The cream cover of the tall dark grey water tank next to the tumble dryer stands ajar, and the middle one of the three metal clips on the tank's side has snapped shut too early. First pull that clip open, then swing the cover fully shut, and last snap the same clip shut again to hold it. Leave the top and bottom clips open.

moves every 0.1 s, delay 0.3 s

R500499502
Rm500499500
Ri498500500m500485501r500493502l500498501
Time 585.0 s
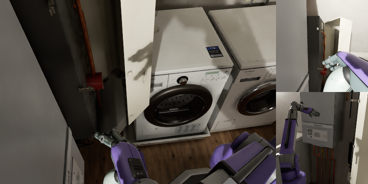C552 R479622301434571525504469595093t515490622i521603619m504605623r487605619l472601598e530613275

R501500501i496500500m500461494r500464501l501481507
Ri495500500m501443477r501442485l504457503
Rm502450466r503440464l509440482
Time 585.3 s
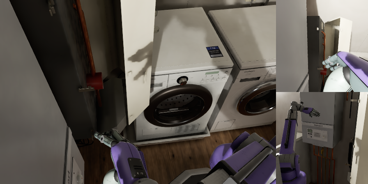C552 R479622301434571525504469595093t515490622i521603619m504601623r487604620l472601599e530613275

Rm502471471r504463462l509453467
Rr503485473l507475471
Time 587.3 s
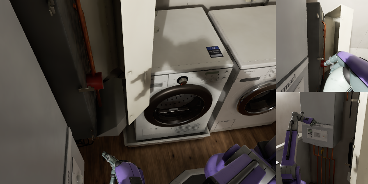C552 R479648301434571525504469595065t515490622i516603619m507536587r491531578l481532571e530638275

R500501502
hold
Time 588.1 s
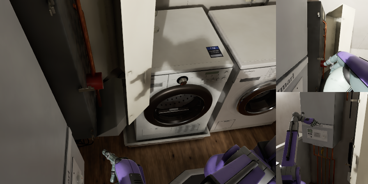C552 R479649306437574525499468595065t515490622i516603619m507536587r491531578l481532571e530639279

R499512548506491484500
R499513549506490484500
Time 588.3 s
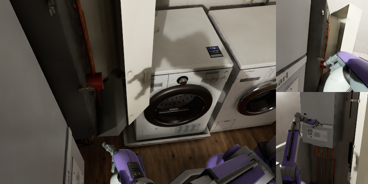C552 R479652314443579524490465593065t515490622i516603619m507536587r491531578l481532571e530640287

R499513551506489485500
R499513553506489485500
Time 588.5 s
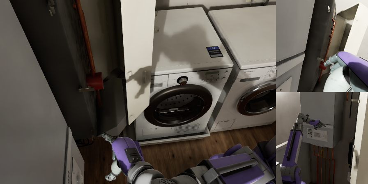C552 R479655325453585523477463590065t515490622i516603619m507536587r491531578l481532571e530640296

R499512554506489486500
R498513555506489487500
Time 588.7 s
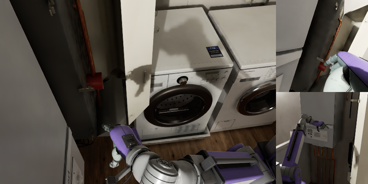C552 R479658336461589523466463586065t515490622i516603619m507536587r491531578l481532571e529642305

R498513556505489489500
R498514556504489491500
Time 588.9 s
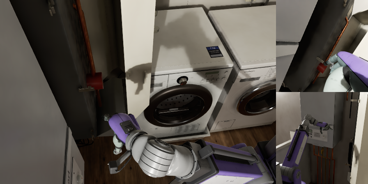C552 R479660344466591524459463583065t515490622i516603619m507536587r491531578l481532571e529643315

R498514556503489493500
R498514556503488495500
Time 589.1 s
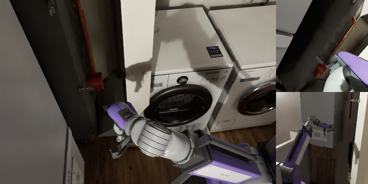C552 R479663355472593524449464578065t515490622i516603619m507536587r491531578l481532571e529644325

R498514555502488497500
R499514552502489498500
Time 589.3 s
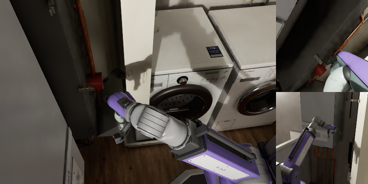C552 R479666366475594524441466573065t515490622i516603619m507536587r491531578l481532571e529645335

R499513545501491499500
R500510535501493500500
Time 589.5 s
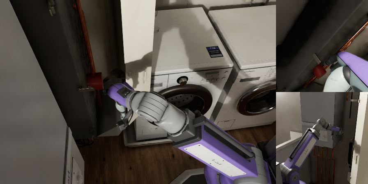C552 R478669377476594523434467567065t515490622i516603619m507536587r491531578l481532571e530648346

R501507524501495500500
R501503511
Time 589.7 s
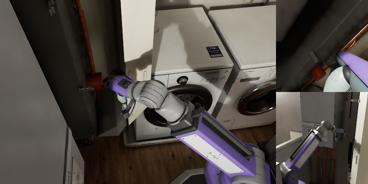C552 R478672388476595522428467561065t515490622i516603619m507536587r491531578l481532571e531650355

R500501503
R500500500500500501500
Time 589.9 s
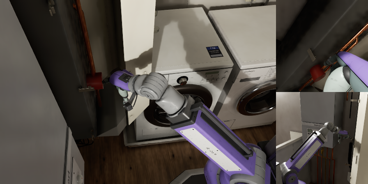C552 R478674393475594522426467559065t515490622i516603619m507536587r491531578l481532571e532651360

hold
hold
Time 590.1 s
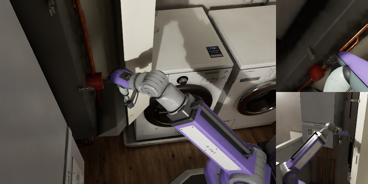C552 R478674393475594522426467559065t515490622i516603619m507536587r491531578l481532571e532651361

R492503502
R483508504
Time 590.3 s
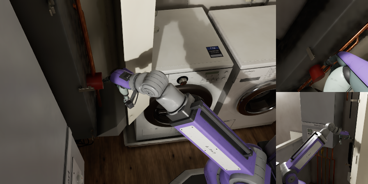C552 R478674393474594521426466559065t515490622i516603619m507536587r491531578l481532571e532652361

R477511506500499501500
R477512506
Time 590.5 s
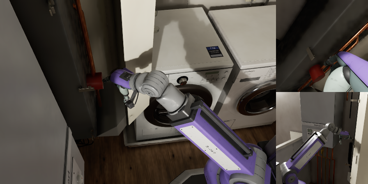C552 R477674393474594522426466559065t515490622i516603619m507536587r491531578l481532571e531652361

R479512505
R482511503
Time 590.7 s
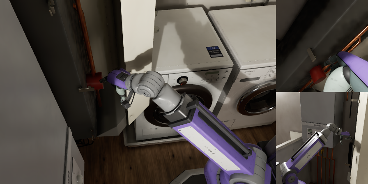C552 R472677394474594521426466558065t515490622i516603619m507536587r491531578l481532571e527653362

R486508499
R490504494
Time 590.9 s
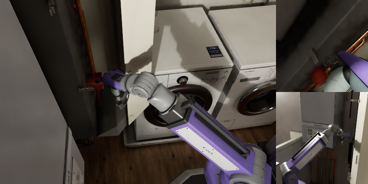C552 R467680395474594521426466558065t515490622i516603619m507536587r491531578l481532571e524655363

R495502489
R498501487
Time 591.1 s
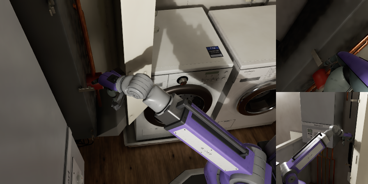C552 R464681395473594521426466558065t515490622i516603619m507536587r491531578l481532571e521657364

R501500485
R501500484
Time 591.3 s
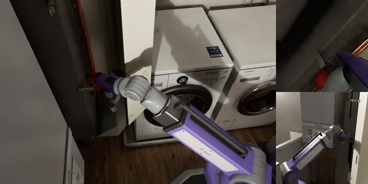C552 R463682393473594521426466558065t515490622i515603619m507536587r491531578l481532571e520657362

R499500482
R496500482
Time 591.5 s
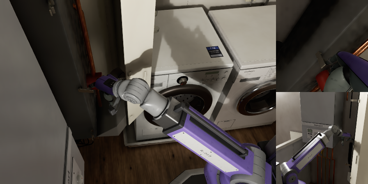C552 R464682390473594521426466558065t515490622i515603619m507536587r491531578l481532571e520657359

R492499483
R489499486
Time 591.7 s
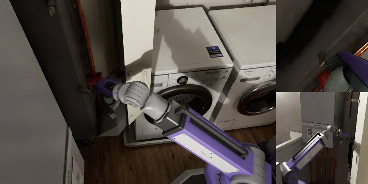C552 R463682386473594521426466558065t515490622i516603619m507536587r491531578l481532571e520658357

R488499489
R490500492
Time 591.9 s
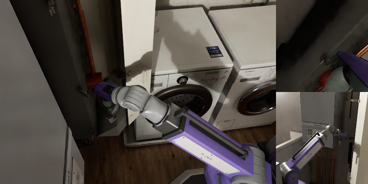C552 R461682382473594521426466558065t515490622i516603619m507536587r491531578l481532571e519657354

R494500495
hold
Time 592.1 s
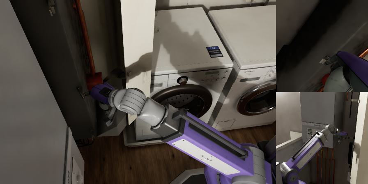C552 R459682381473594521426466558065t515490622i516603619m507536587r491531578l481532571e516657352

hold
Ri503501500
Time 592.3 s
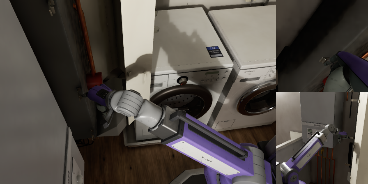C552 R458682380473594522426466558064t515490622i513602619m507536587r491531578l481532571e515657351

Ri504501500
R503498499500502500500i504502500
R510494499500505500500
R521490501500510500500i503502500
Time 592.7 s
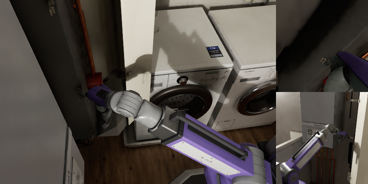C552 R458682380473594522427466559064t515490622i514603619m507536587r491531578l481532571e515657351

R531486505500514500500i500501500
R538485510499517500500i499499500
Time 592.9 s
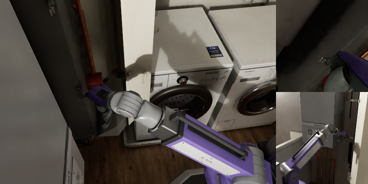C552 R460680379474594523430465562065t515490622i517604618m507536587r491531578l481532571e516657350

R542484517500518500500i498499500
R544484523500518499500
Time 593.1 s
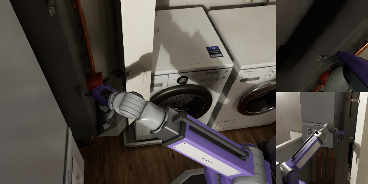C552 R465678380476594525435465567065t515490622i517604618m507536587r491531578l481532571e519655348

R544485526500517499500
R543487527500516499500
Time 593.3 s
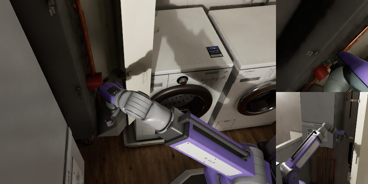C552 R474675383478594527444465575065t515490622i516603619m507536587r491531578l481532571e523653347

R543487528500516498500
R543487530499515498500
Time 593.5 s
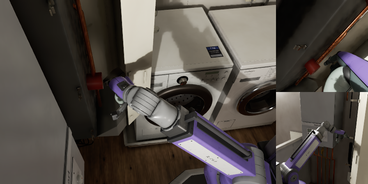C552 R485671389482594529455466582065t515490622i516603618m507536587r491531578l481532571e527650348

R543488531499514498500
R543490533499513497500
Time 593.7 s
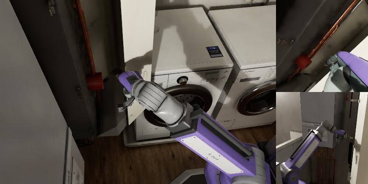C552 R491670393485594530461466586065t515490622i516603618m507536587r491531578l481532571e531648351

R543491534499511496500
R542492537499508496500
